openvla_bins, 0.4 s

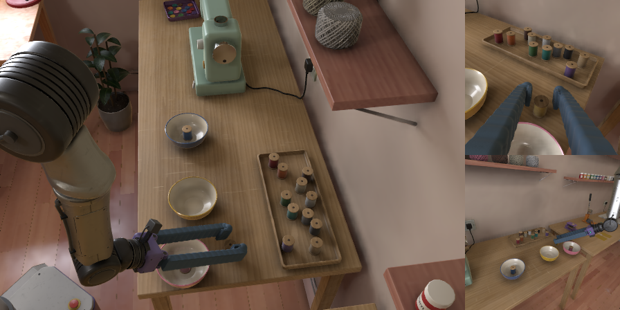R -7 237 1205, 67 6 74, 55 63 -55, 46. Camera 1129, 1 -66 -75

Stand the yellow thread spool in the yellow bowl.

129 129 130 128 128 128 62
